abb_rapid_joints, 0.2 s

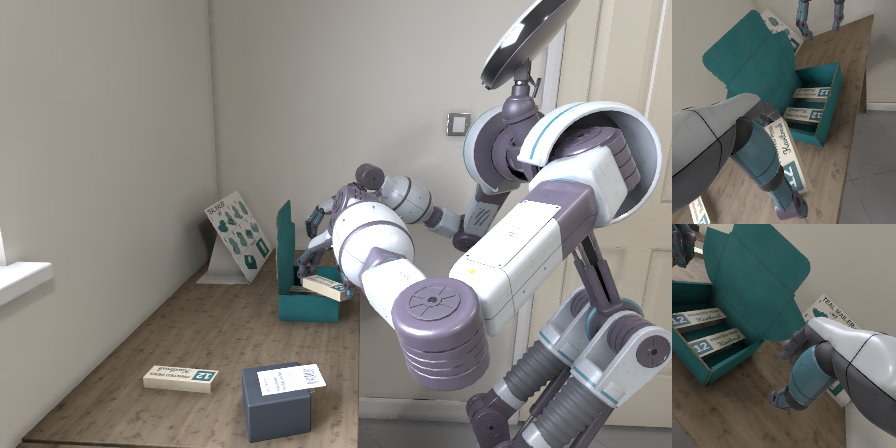R joints 15 44 25 130 53 -76 -1, 557 -439 925, 17 -2 -99, 96 25 16, 61, tips 22 17 154, 30 99 154, 6 99 154. L joints 86 39 -72 128 49 -71 34, 561 -42 910, 1 0 -100, -64 77 0, 119, tips 22 25 145, 30 -135 150, 6 -133 154. Torso joints 440. Base. Camera 575 1047 1333, -3 -97 -24, -100 3 1
T_ROB_R: MoveAbsJ [15.0,44.3,24.8,130.4,53.0,-75.6,-0.8], vmax, fine, tool0;
T_ROB_R: g_MoveTo 61.5;
T_ROB_R: Set_thumb [21.8,16.9,153.6];
T_ROB_R: Set_index [29.7,99.1,154.5];
T_ROB_R: Set_middle [6.2,98.6,154.4];
T_ROB_L: MoveAbsJ [86.0,39.0,-71.7,127.9,49.2,-71.1,33.8], vmax, fine, tool0;
T_ROB_L: g_MoveTo 119.0;
T_ROB_L: Set_thumb [21.6,25.2,144.8];
T_ROB_L: Set_index [30.2,-135.1,150.3];
T_ROB_L: Set_middle [5.9,-132.9,153.6];
Set_torso [440.1];
Set_base [0.0,0.0,0.0];

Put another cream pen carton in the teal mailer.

T_ROB_R: MoveAbsJ [14.9,44.2,24.8,130.3,53.0,-75.4,-1.0], vmax, fine, tool0;
T_ROB_R: g_MoveTo 61.7;
T_ROB_R: Set_thumb [21.9,17.0,153.6];
T_ROB_R: Set_index [29.8,98.9,154.5];
T_ROB_R: Set_middle [6.2,98.5,154.4];
T_ROB_L: MoveAbsJ [88.3,34.8,-74.1,123.9,56.7,-66.6,21.7], vmax, fine, tool0;
T_ROB_L: Set_thumb [19.4,24.5,144.1];
T_ROB_L: Set_index [30.1,-129.9,152.2];
T_ROB_L: Set_middle [5.6,-125.8,154.7];
Set_torso [441.2];
Set_base [0.1,0.0,0.0];
